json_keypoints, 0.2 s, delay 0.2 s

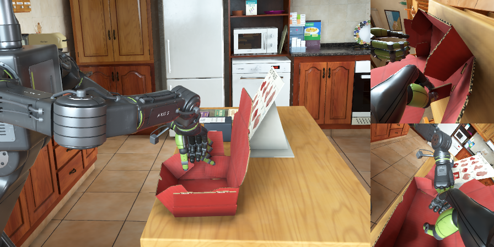R 476 -25 119, 0 5 -100, 10 99 5, 34, tips 15 22 124, 21 72 126, 4 72 125, -12 72 122, -28 74 109. L 543 125 63, 74 3 -67, -4 100 0, 0, tips 14 -40 124, 17 -52 126, 6 -45 63, -10 -43 56, -22 -42 51. Base. Camera 545 -1081 518, -6 96 -27, 100 5 -4
{"right": {"points": [476.0, -30.7, 238.5, 473.5, -52.1, 117.4, 478.8, 1.8, 119.9], "thumb": [15.1, 22.4, 124.1], "index": [20.7, 71.7, 125.5], "middle": [4.0, 71.7, 125.0], "ring": [-12.2, 72.1, 121.8], "little": [-27.6, 74.3, 109.2]}, "left": {"points": [453.8, 121.4, 143.6, 542.5, 134.8, 63.3, 543.3, 114.8, 63.3], "thumb": [14.5, -40.4, 124.0], "index": [16.5, -51.5, 125.7], "middle": [6.2, -44.8, 63.0], "ring": [-10.0, -43.2, 55.9], "little": [-22.1, -41.9, 50.6]}, "base": [0.0, 0.0, 0.000]}

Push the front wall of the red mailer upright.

{"right": {"points": [373.5, -12.7, 232.8, 370.3, -23.4, 110.3, 378.0, 29.6, 117.4], "thumb": [15.2, 22.3, 124.1], "index": [20.6, 71.8, 125.2], "middle": [4.1, 71.1, 125.0], "ring": [-12.2, 71.6, 121.1], "little": [-27.6, 74.2, 109.2]}, "left": {"points": [456.7, 122.7, 133.5, 543.9, 137.1, 51.7, 544.7, 117.2, 51.5], "thumb": [22.8, -73.2, 107.0], "index": [24.5, -17.6, 105.8], "middle": [6.2, -44.8, 62.9], "ring": [-10.2, -43.1, 55.8], "little": [-21.5, -41.5, 50.9]}, "base": [0.0, -0.1, 0.000]}
